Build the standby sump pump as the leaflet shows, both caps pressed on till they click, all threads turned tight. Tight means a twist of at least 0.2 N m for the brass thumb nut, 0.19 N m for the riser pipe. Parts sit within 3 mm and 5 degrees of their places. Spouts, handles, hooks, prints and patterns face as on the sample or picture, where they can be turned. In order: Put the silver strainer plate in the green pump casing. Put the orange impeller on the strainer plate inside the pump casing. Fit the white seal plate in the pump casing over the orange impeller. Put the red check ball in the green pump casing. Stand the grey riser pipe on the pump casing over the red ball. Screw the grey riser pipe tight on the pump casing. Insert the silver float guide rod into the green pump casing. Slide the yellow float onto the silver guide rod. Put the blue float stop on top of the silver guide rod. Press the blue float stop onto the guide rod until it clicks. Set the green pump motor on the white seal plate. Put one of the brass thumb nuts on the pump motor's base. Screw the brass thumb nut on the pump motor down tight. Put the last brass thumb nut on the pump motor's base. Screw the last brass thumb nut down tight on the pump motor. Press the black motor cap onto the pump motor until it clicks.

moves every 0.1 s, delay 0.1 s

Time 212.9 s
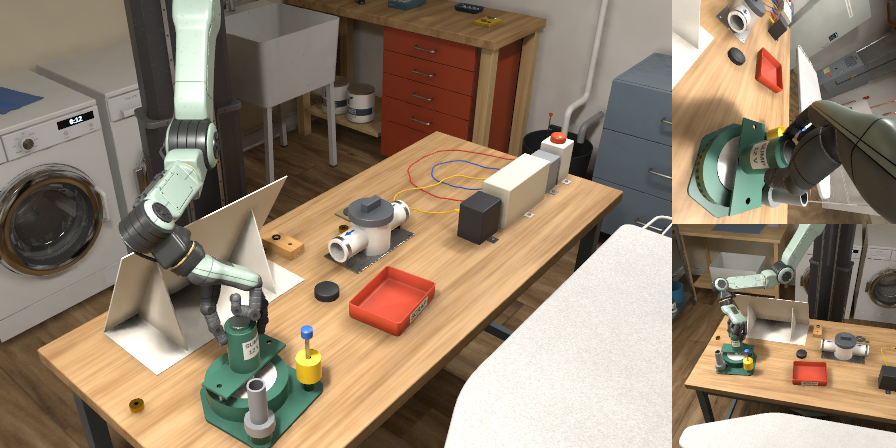C532 R460702488514594468591500541032t525521649i524590650m508554576r486551567e429650575

R500502501t501541488
R499502501
R499503501
R500503501
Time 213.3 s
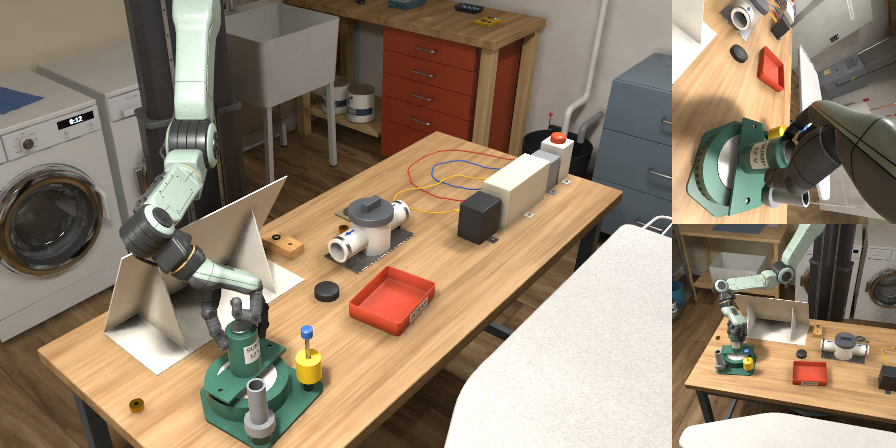C532 R460705487515594468591500542032t524521649i524591650m508554576r486551567e429650575

R500502501
R500502501
R500502501
R500502501
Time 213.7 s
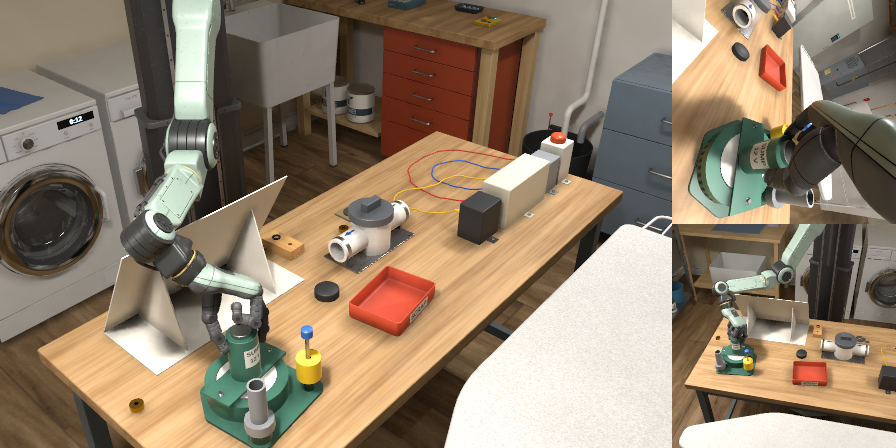C532 R460707487515594468591500542032t524521649i524591650m508554576r486551567e429650575

R499502501
R499503501
R500497501
hold
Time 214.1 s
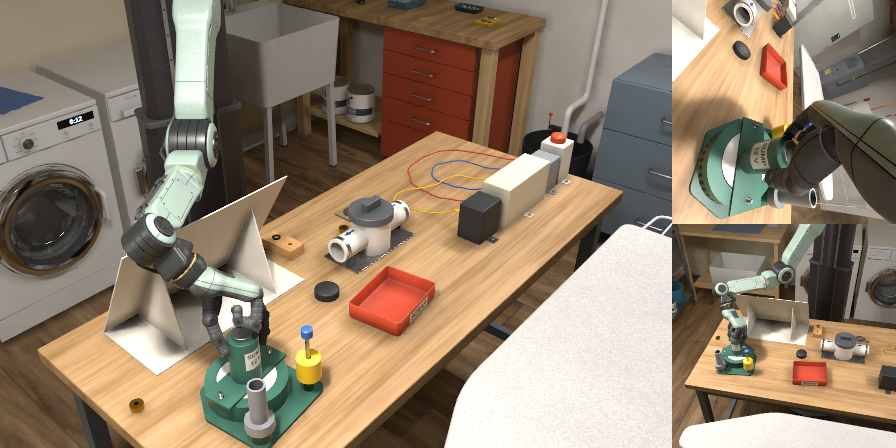C532 R460708488515593468591500542032t524521649i524591650m508554576r486551567e429650575

hold
hold
hold
hold
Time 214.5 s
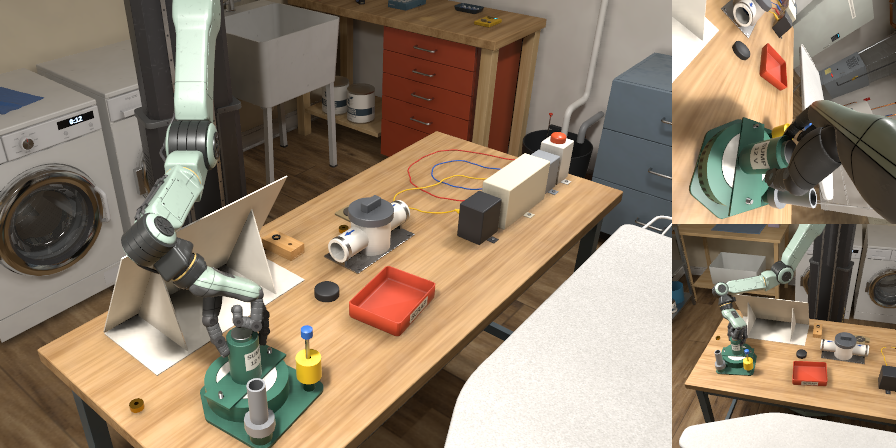C532 R460708487515594468591500542032t524521649i524591650m508554576r486551567e429650575

Rt502539489i502460487
R500500501500499500500t501519496i500481496
R500500501500498500500t500499500i501500500
Ri501500500
